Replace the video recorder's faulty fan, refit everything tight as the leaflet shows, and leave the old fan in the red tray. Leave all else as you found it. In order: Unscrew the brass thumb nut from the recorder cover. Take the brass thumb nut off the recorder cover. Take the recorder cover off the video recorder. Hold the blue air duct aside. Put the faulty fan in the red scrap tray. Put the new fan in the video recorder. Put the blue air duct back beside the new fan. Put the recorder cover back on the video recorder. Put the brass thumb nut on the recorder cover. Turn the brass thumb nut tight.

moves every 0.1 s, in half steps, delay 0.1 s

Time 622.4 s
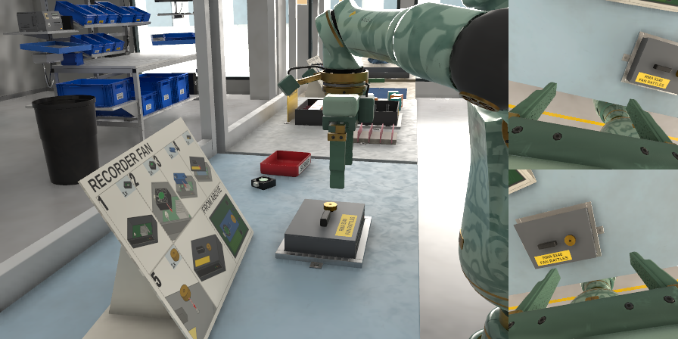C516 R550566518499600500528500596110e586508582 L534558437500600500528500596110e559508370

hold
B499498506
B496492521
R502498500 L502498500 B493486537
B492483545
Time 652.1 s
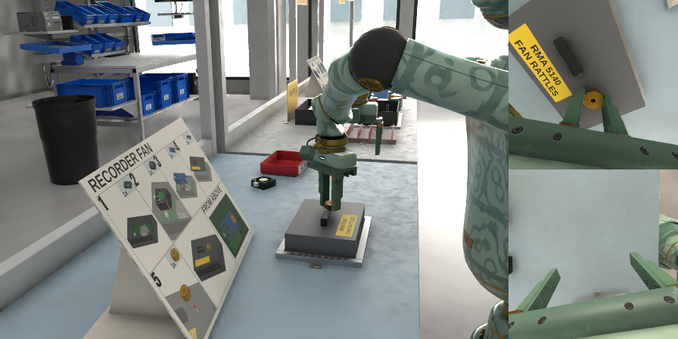C516 R564585563500600500595500470110e614529617 L540599505499600500443500582027e549513441

hold
L504498501500504498513
L504498501500514498500
L504498501500550500500
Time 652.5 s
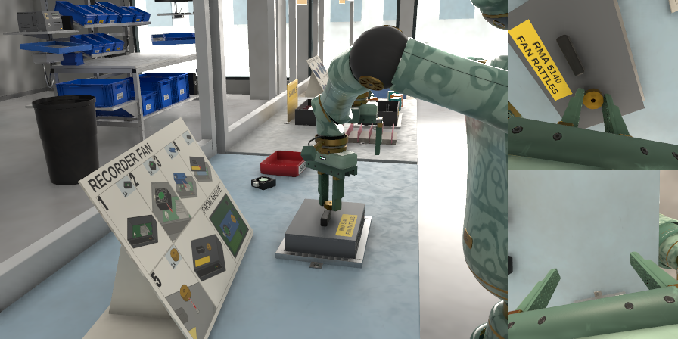C516 R564585563500600500595500470110e614529617 L540599505500600500442500582040e549513441

L500500500500588500500
L500500500502608500500
L500498500502610500500
L500498498500610502500
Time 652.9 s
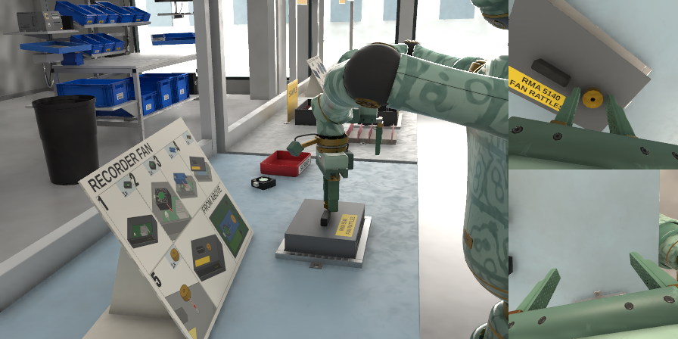C516 R564585564500600500595500470110e614529617 L540599506500600500504500600040e546519438

L500500500500610502500
L502500500500610500500
L500500500500610500500
L500500500502610502500
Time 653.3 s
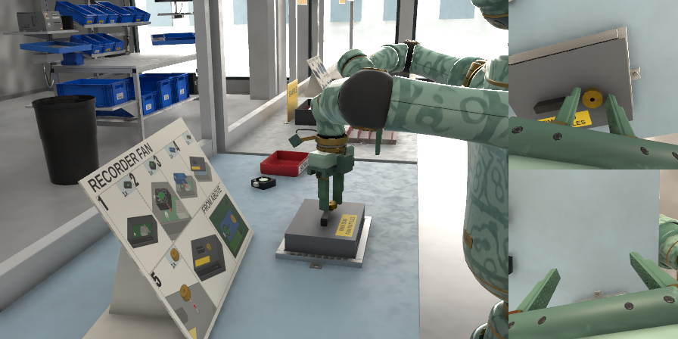C516 R564585564500600500595500470110e614529617 L540599505500600500576500565040e544528435

L502500498502608502500
L502500498500608502500
L500500500500610502500
L500500500500608502500
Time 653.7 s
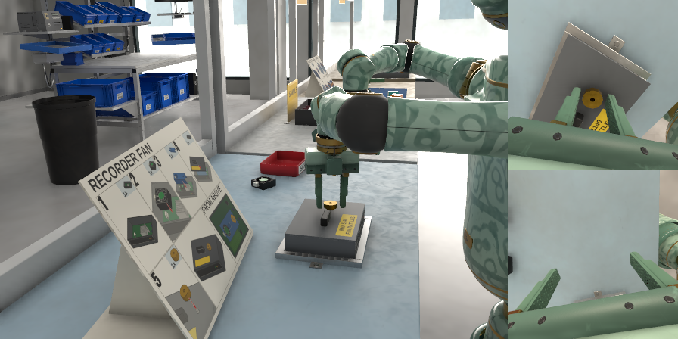C516 R564585563500600500595500470110e614529617 L540599505500600500599500489040e543536434

L500500500500610502500
L500500500500610502500
L502500500500610502500
L502500498502610502500
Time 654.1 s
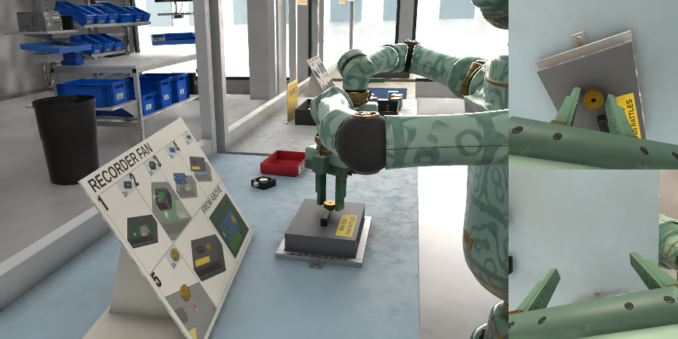C516 R564585563500600500595500470110e614529617 L540599505500600500560500420040e543544433

L500500498502610500500
L500500498500608502500e505540505
L502500500500610502500
L502500500500608502500
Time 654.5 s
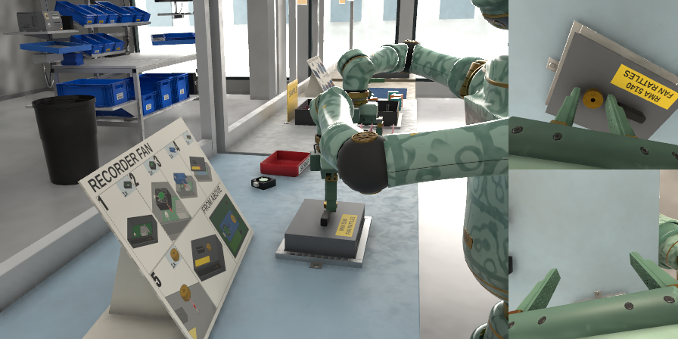C516 R564585563500600500595500470110e614529617 L540600505500600500482500402040e544552433

L500498500500608502500
L500498498502610502500e509538507
L500500498502610502500
L500502500500608502500
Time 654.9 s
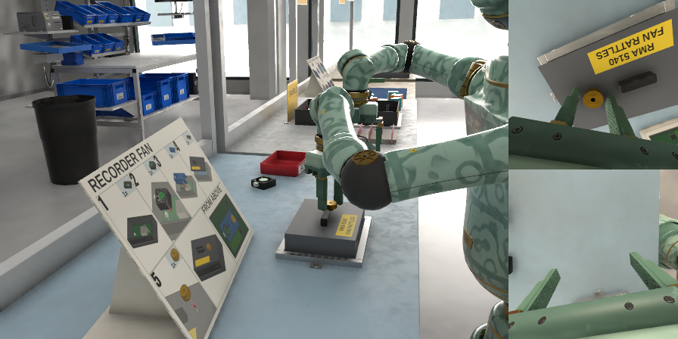C516 R564585563500600500595500470110e614529617 L540599505500600500416500446040e545559435

L500500500500602502500
L502500500500564500500e509524507
L502500500500522500500
hold
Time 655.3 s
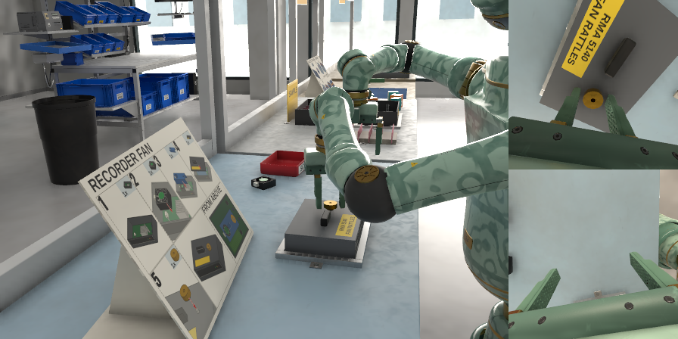C516 R564585563500600500595500470110e614529617 L540600505500600500400500502040e547566437

hold
L502498498
hold
L500498500500498500482
L500500500
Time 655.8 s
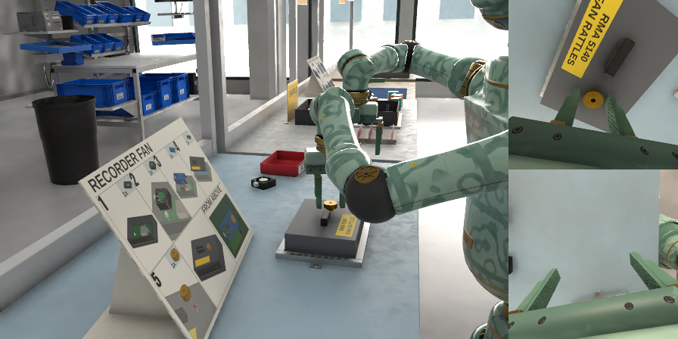C516 R564585563500600500595500470110e614529617 L540600505500600500400500502040e547566437

L500500500500474500500
L502500500500432500500
L502500500500402498500
L502498500500392498492e489468490
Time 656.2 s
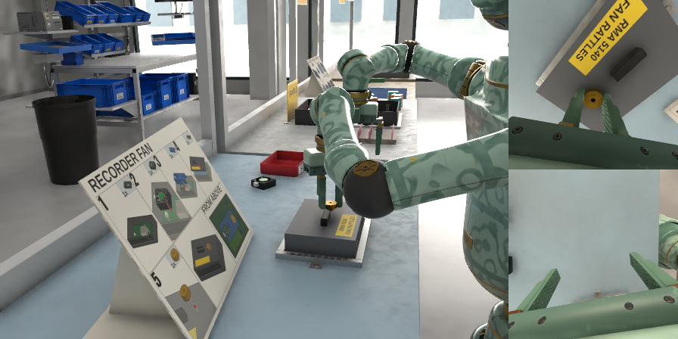C516 R564585563500600500595500470110e614529617 L540600505500600500405500469028e546563436

L502498500498394498500
L502498500500394498500
L502498500500394498500
L502498500500392498500
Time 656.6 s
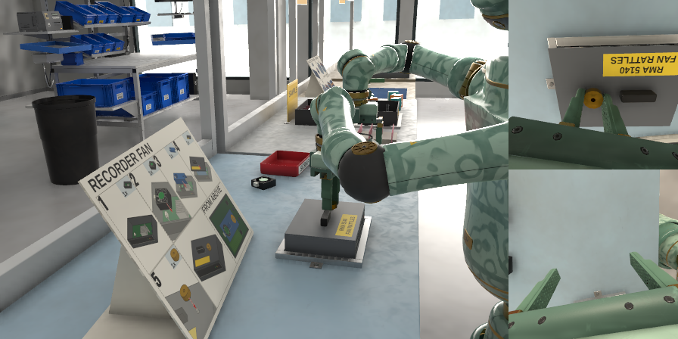C516 R564585563500600500595500470110e614529617 L540599505499600500456500410027e544556434

L502498500500394498500e495470495
L502498500501394496500
L502498500501394496500
L502498500500392498500
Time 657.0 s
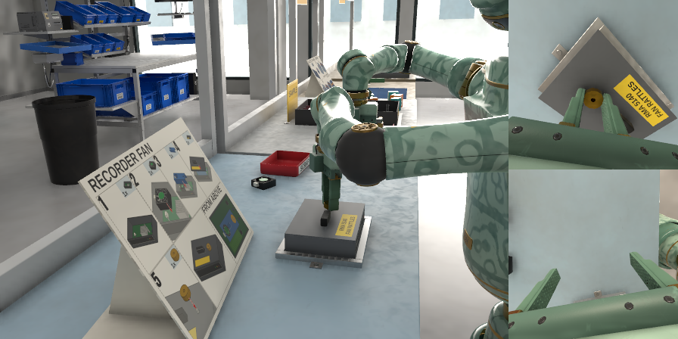C516 R564585563500600500595500470110e614529617 L540599505500600500534500406027e543548433

L502498500500392498500
L502498500500392498500
L502498500500394498500
L502498500500394498500
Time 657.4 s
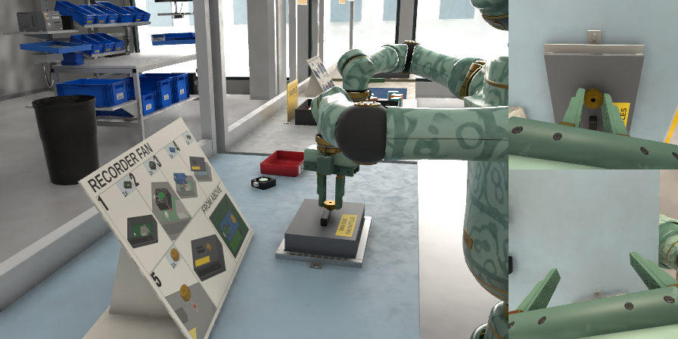C516 R564585563500600500595500470110e614529617 L540599505499600500591501460027e543540433

L502498500501394496500
L502498500501392496500e503470505
L502498500500392498500
L502498500500392498500
